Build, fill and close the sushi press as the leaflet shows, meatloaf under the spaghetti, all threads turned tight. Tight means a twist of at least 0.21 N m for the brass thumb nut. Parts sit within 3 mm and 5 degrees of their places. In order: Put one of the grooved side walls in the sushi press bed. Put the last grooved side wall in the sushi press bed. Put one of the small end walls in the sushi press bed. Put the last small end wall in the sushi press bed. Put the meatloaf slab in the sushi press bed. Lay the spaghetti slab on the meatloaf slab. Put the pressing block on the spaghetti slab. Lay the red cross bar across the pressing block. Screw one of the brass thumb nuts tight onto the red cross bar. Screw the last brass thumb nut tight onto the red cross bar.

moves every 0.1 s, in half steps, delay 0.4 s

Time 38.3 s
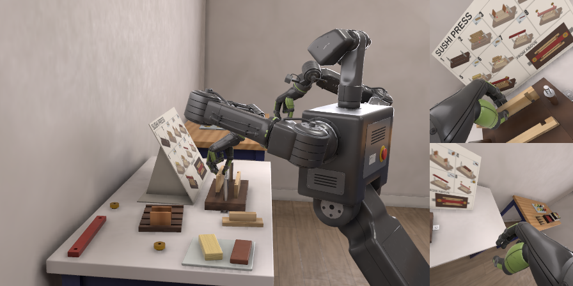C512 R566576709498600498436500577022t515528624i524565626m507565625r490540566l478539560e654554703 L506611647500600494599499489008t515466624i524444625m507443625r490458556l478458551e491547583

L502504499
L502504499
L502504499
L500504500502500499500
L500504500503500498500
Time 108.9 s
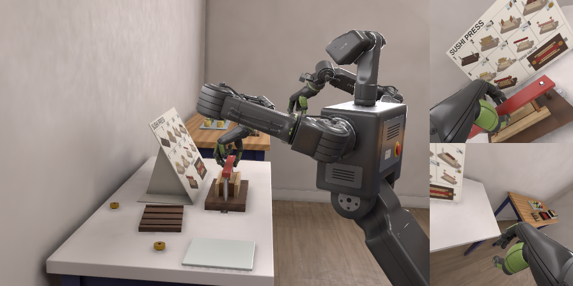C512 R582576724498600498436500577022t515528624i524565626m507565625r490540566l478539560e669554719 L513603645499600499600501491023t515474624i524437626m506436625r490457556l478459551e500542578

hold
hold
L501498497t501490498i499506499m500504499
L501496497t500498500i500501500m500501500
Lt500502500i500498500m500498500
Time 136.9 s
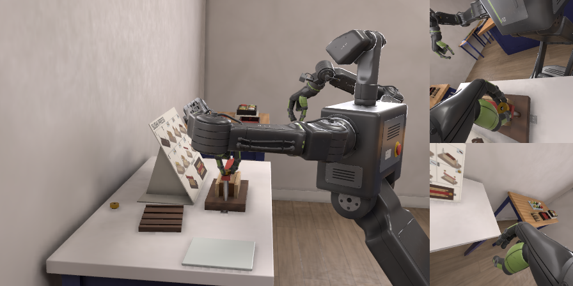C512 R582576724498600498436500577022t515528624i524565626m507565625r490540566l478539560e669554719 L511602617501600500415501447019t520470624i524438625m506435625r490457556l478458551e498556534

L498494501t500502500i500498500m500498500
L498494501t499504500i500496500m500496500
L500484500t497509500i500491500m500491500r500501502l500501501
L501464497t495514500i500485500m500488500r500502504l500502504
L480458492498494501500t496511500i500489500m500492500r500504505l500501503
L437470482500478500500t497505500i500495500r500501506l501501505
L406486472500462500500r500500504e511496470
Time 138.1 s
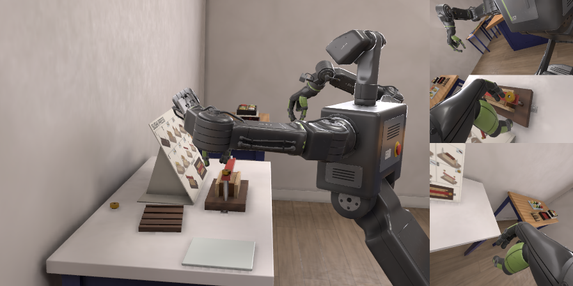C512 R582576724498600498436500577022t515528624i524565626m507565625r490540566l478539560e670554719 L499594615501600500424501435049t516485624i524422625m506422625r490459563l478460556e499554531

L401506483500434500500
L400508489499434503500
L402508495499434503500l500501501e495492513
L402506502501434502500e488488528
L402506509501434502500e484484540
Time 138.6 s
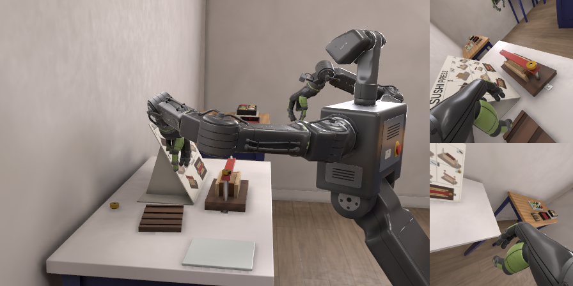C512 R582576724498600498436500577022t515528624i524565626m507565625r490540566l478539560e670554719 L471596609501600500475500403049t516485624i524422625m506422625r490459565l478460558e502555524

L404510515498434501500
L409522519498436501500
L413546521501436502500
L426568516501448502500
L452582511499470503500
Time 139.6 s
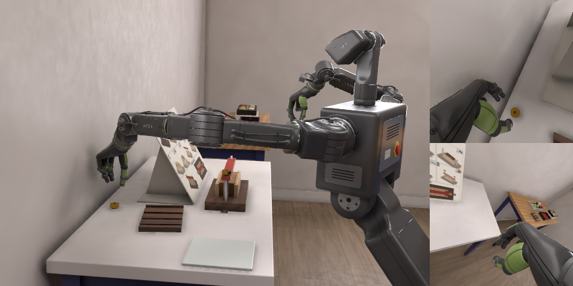C512 R582576724498600498436500577022t515528624i524565626m507565625r490540566l478539560e670554719 L422613613501600500576499435049t515485624i524422625m506422625r490459566l479461560e495557545

L503498501
hold
L506502498t500495500i500505500m500505500
L511508498499500498500
L512514497i500505500m500505500
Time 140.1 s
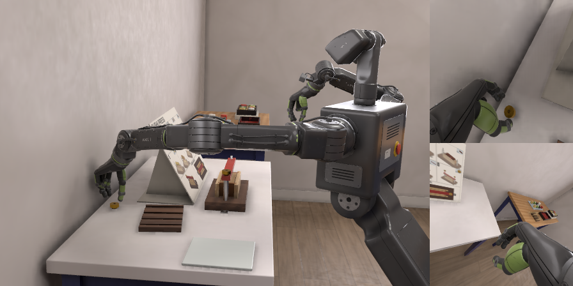C512 R582576724498600498436500577022t515528624i524565626m507565625r490540566l478539560e670554719 L421624613500600500577500437049t515485624i524422625m506422625r490459566l479461560e495560548

L509518496t499496500i500505500m500505500
L505516497t499496500i500504500m500505500
L503510498i500505500m500505500
Lt500496500i500505500m500505500
Lt500496500i500505500m501500500
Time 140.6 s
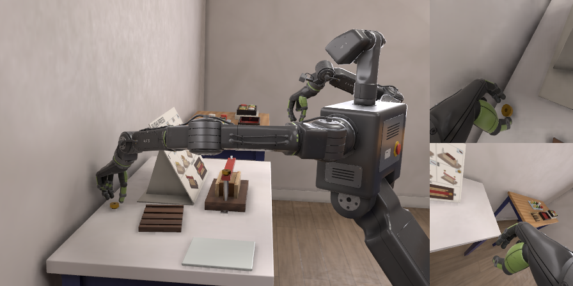C512 R582576724498600498436500577022t515528624i524565626m507565625r490540566l478539560e670554719 L423626613501600499577499437039t516481624i524427625m506427625r490459566l479461560e495561547

Lt500496500i500505500m500498500
Lt500496500i500505500
Lt500495500i500505500m500499500
Lt500498500i500501500m500502500
Lt501494499i499502499m500504499r500500499l500499498
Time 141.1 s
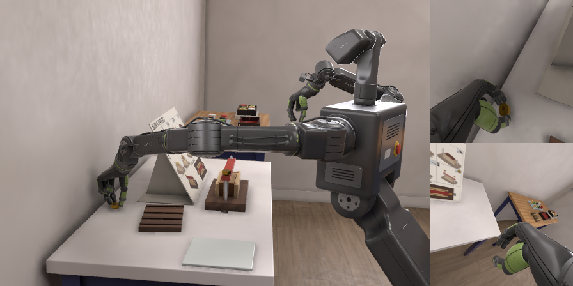C512 R582576724498600498436500577022t515528624i524565626m507565625r490540566l478539560e670554719 L423628613501600499577499437027t515475624i524434625m506433626r490459566l479461560e495562546

L503486498r500500497l501500497
L506460498t501492498i499505499m500505499l501500497
L527442494500498500500t500496498i500503499r500500497l501500497
L567440485500492500500t500497499i500503499r500500497
L599452478500486500500t499501502i500502501m500503501r500500504l500500503e526454424
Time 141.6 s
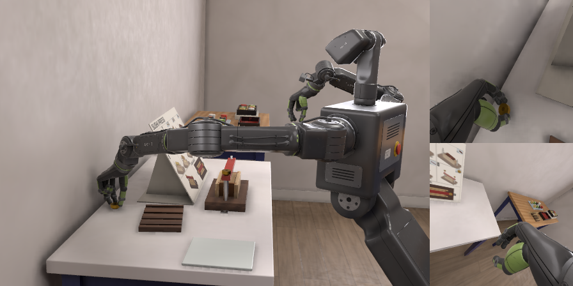C512 R582576724498600498436500577022t515528624i524565626m507565625r490540566l478539560e670554719 L423628613501600499577499437023t515473625i524437626m506432625r490459566l479461559e495562546

L574472484502488499500m500503501
L530490494t500499501i500502501m500504500r500500504
Lt500495500i500505500m500505500
Lt500494500i500506500m500505500
Lt500495500i500505500m500505500
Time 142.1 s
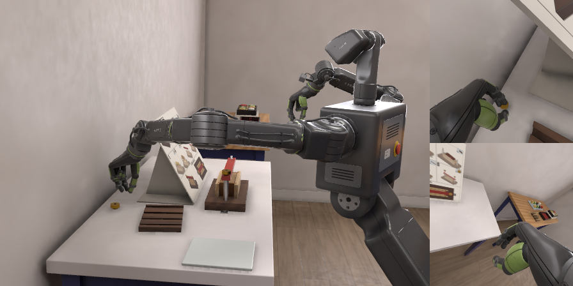C512 R582576724498600498436501577022t515528624i524565626m507565625r490540566l478539560e670554719 L436616610500600499581499441011t515466623i523442625m506438625r490460562l479461556e499553534

Lt500495500m500505500
Lm500503500
L499484498t500501500i501498500m500498500
L491466501t500512501i501489501m500487501
L469476504500502500500t500522500i501479501m500481500
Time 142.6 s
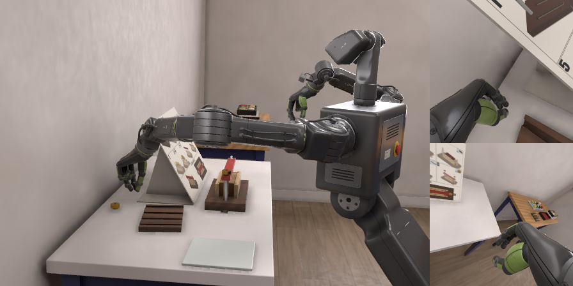C512 R582576724498600498436501577022t515528624i524565626m507565625r490540566l478539560e670554719 L439615610501600499582499443000t515461625i523448626m506445625r490460566l479461559e499552532

L441512506500504500500t500522500i500479500m500480500
L432540508t500515499i499484499m500486500
L440546507499502503500i499491499m500492500
L461542503499502503500
L484538501
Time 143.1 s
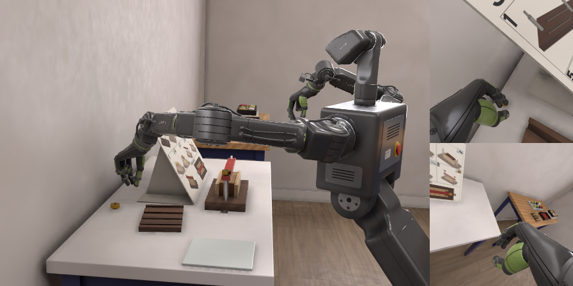C512 R582576724498600498436500577022t515528624i524565626m507565625r490540566l478539560e670554719 L436611610501600500582499443018t515470625i525438627m506436626r490460566l479461559e499551534

L499524498
L502508499501500502500
hold
hold
hold
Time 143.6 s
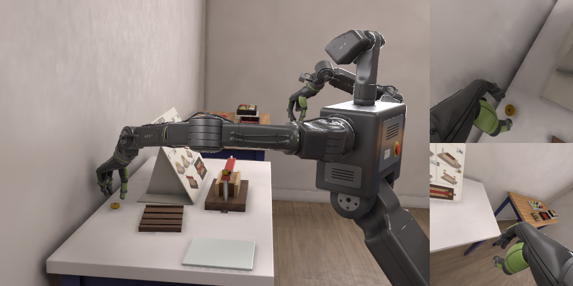C512 R582576724498600498436501577022t515528624i524565626m507565625r490540566l478539560e670554719 L423623612501600499581498441048t515485624i524422626m506422626r490460566l479461559e495559545

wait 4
L502506499t500494500i500506500m500506500
L502518499
L503524498t500494500i500506500m500506500e497506507
L502522499t500496500i500506500m500506500
L502512499t500496500i500506500m500506500
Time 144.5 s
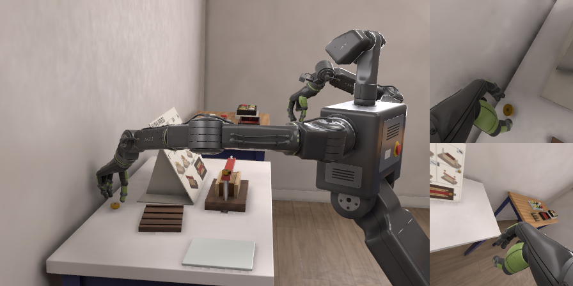C512 R582576724498600498436500577022t515528624i524565626m507565625r490540566l478539560e670554719 L423624612501600500580499441048t515485624i524421626m506421626r490460566l479461559e495560545

L503506498t500496500i500507500m500506500
R502498499 L502500499t500496500i500507500m500506500
Lt500495500i500507500m500506500
Lt500498499i500502499m500501499
Lt500493498i500502498m500502498r500500499
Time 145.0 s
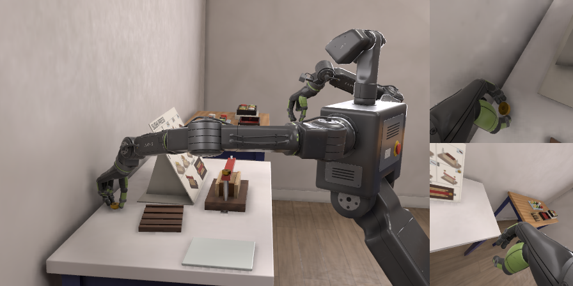C512 R582576724498600498436501577022t515528624i524565626m507565625r490540566l478539560e670554719 L423629612501600500580499441031t515477625i524431626m506431626r490460566l479461559e495561546

Lt501488497i499504498m500504498r500500497l500500498
Lt501487497i499506498m500505498l501500497
L503492498i499506499r500500497
L506468498m500506498r500500497l501499497
L517444496r500500497
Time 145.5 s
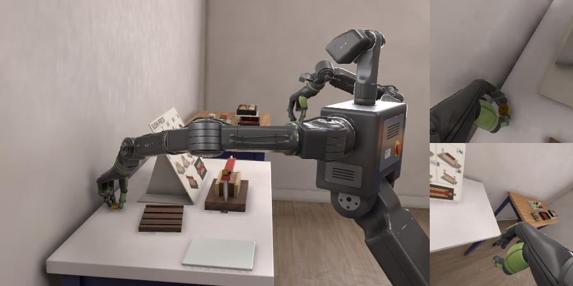C512 R582576724498600498436500577022t515528624i524565626m507565625r490540566l478539560e670554719 L423630612501600500581499441025t515475624i524436625m506435625r490460566l479461559e495562546

L551438489500494500500r500500497l500500498
L589446481500488500500r500500497l500500498e523456428
L612458476502482499500e532462420
L628468475501476497500r500499497l500499498
L634474486499472498500
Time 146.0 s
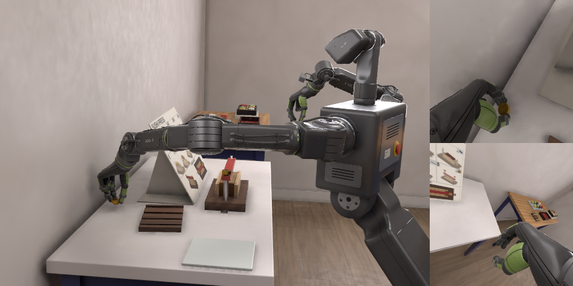C512 R582576724498600498436501577022t515528624i524565626m507565625r490540566l478539560e670554719 L424624612501600500581499441023t515474624i524437626m507435625r490460561l479460555e496559544

L630474503499470498500
L626470528501470497500t502489497r499499499l500499499e499476513
L620466551499470498500e483462553
L609466574499470498500e473452596
L597468591499470498500t501489498r500498499e472448626
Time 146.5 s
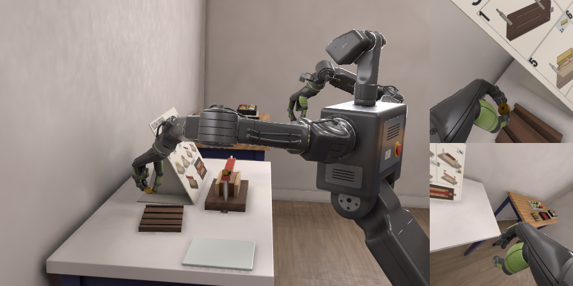C512 R582576724498600498436500577022t515528624i524565626m507565625r490540566l478539560e670554719 L454613606500600500590500457023t515474624i524437626m507435625r491459557l479460552e503551524

L585468602499470498500e481454649
L576468611499470498500e495458656
L571470614501470497500e512464659
L568468613501472497500e527472653
L566468610500472500500e539486645
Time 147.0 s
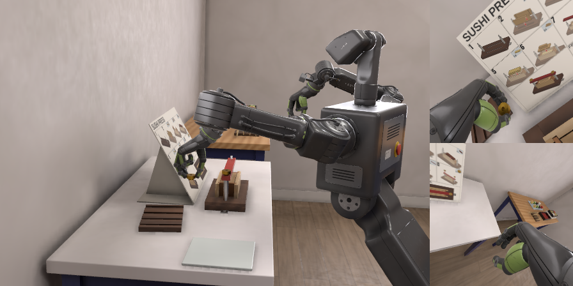C512 R582576724498600498436500577022t515528624i524565626m507565625r490540566l478539560e669554719 L484605621500600501599500484023t516474624i524437626m507435625r490458556l478459551e499541541

L566470610500474500500e552492639
L561472604502480499500e559496622
L554476594502486499500e560502602
L537498562
L516524528
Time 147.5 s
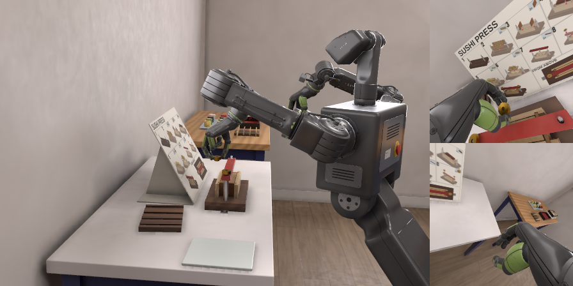C512 R582576725498600498436501577022t515528624i524565626m507565625r490540566l478539560e670554719 L504597651501600500599499512023t516474624i524437626m507435625r490457556l478459551e505533582

L502526506
L499512498
hold
hold
hold
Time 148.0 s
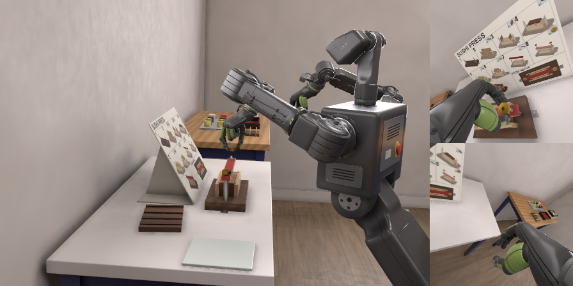C512 R582576725498600498436500577022t515528624i524565626m507565625r490540566l478539560e669554719 L517595672501600500597499523023t516474624i524437626m507435625r490457556l478459551e517534605

L497500495501500502500
L493502493499498503500
L495502493
L499502496
L501504497
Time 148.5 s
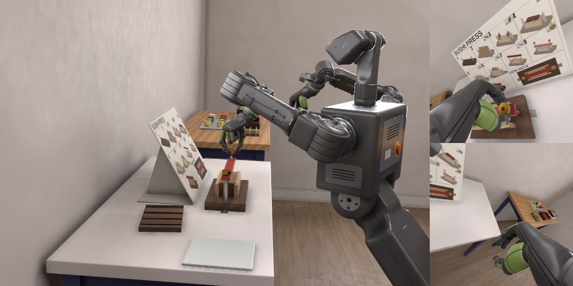C512 R582576724498600498436500577022t515528624i524565626m507565625r490540566l478539560e669554719 L517597672501600500597499523023t516474624i524437626m507435625r490457556l478459551e517535606

L501506497
L501506497
L501506497
L501504497
hold
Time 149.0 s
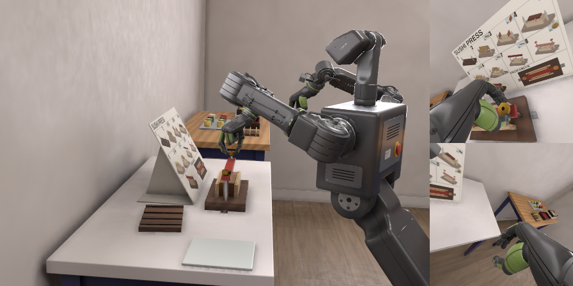C512 R582576724498600498436501577022t515528624i524565626m507565625r490540566l478539560e669554719 L516598672500600500597500524023t516474624i524437626m507435625r490457556l478459551e516536606

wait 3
L499498496
hold
hold
L502502496500548500500t500486496i499507498m499506498
L505504497500594500500t501479494i498510497m499509497e460486435
L504502495500612500500
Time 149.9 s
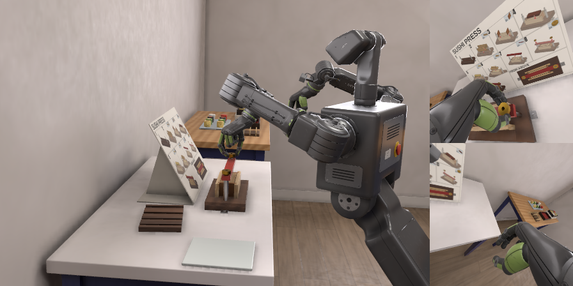C512 R582576724498600498436500577022t515528624i524565626m507565625r490540566l478539560e669554719 L516600672500600500597500524023t516474624i524437626m507436625r490457556l478459551e516537606

L503502493500614500500t501480494i498511496m500510496e452506412
L503504493500614500500t500480494
L503504493500610500500
L503502493500600500500e473520432
L501502494500590500500
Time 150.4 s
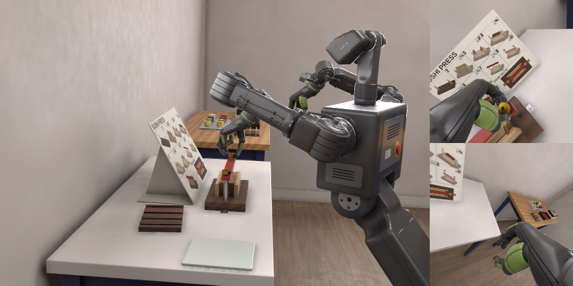C512 R582576724498600498436500577022t515528624i524565626m507565625r490540566l478539560e669554719 L516600672500600500591500459022t517473624i524436626m506436625r490457556l478459551e509535594

L501502494500584500500
L500502493502578499500
L498502494502576499500
L498502494500566500500t499481494e488570508
L498502494500538500500
